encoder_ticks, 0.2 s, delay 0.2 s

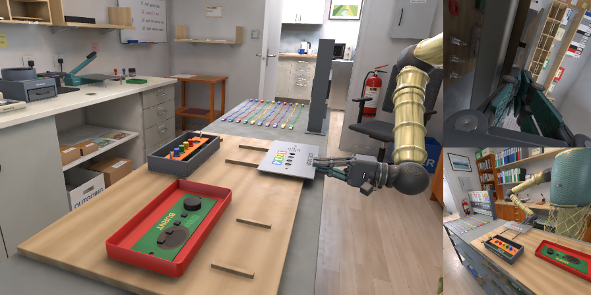R joints 64 49 44 128 -64 88 31, 508 -138 31, 95 32 0, 0 0 100, 3. Torso joints 743. Camera 235 671 367, 57 -74 -34, -78 -62 3
2774,2603,2552,3499,1315,3044,2400,3,743

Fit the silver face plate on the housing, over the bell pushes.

2798,2612,2553,3531,1332,3038,2379,0,743
